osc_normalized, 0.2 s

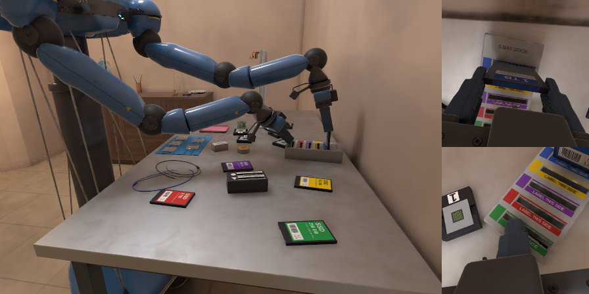R 669 239 63, 46 58 -67, 79 -62 0, 0. L 794 252 123, 26 3 -96, 13 -99 0, 69. Base. Camera 843 -685 349, -42 85 -32, 90 43 -3

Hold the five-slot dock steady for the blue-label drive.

[0.000, 0.000, 0.000, 0.000, 0.000, 0.000, 1.00, 0.000, 0.000, 0.000, 0.000, 0.000, 0.000, -0.26, 0.000, 0.000, 0.000]
